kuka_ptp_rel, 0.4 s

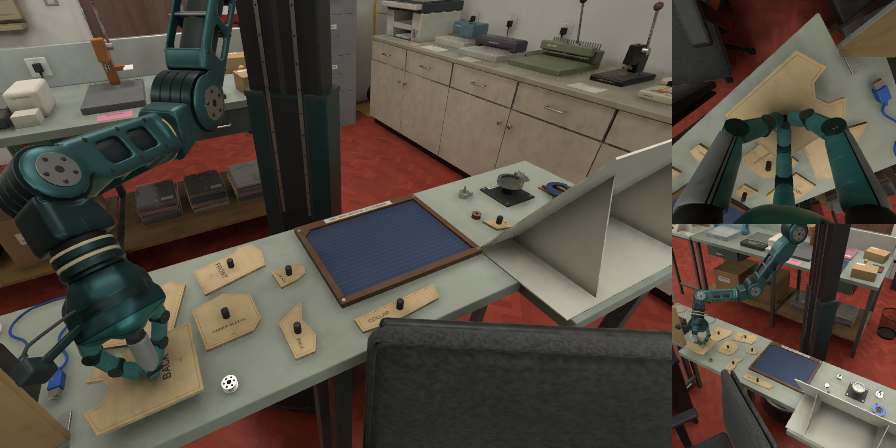R joints -6 33 64 36 -75 116, 598 114 62, 5 1 -100, -40 -92 -3, 6, tips 0 -10 153, 12 7 152, -10 6 152. Torso joints 777. Base. Camera 750 432 463, -75 -28 -60, -33 94 -3

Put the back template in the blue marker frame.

PTP_REL {A1 -3.38, A2 -16.99, A3 30.13, A4 4.67, A5 -4.18, A6 -6.74}
GRIP(0.0)
SET_thumb({thumb_x 0.0, thumb_y 3.6, thumb_z -2.1})
SET_index({index_x -4.7, index_y -3.4, index_z -3.9})
SET_middle({middle_x 5.4, middle_y -3.0, middle_z -3.4})
